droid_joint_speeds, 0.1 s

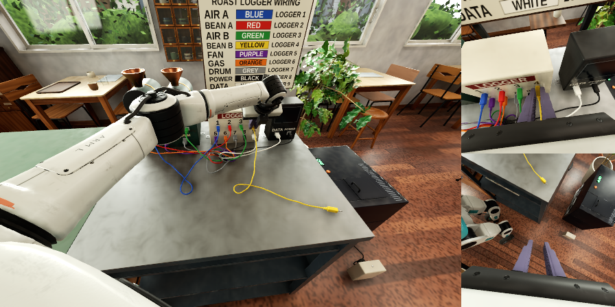R joints 129 97 -101 121 -73 102 -20, 329 -393 1022, 17 20 -97, 76 -65 0, 29. L joints 90 10 -90 48 -126 76 72, 746 182 946, 54 30 -79, 49 -87 0, 12. Torso joints 324. Base. Head 23 40. Camera 149 33 1302, 70 30 -64, 39 -92 0

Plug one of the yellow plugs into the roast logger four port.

[-0.01, -0.02, -0.01, -0.01, 0.00, -0.01, 0.01, 0.77, -0.01, -0.01, 0.00, -0.03, 0.00, -0.01, -0.02, 0.79, 0.000, -0.004, -0.001, 0.00, 0.00, 0.00]
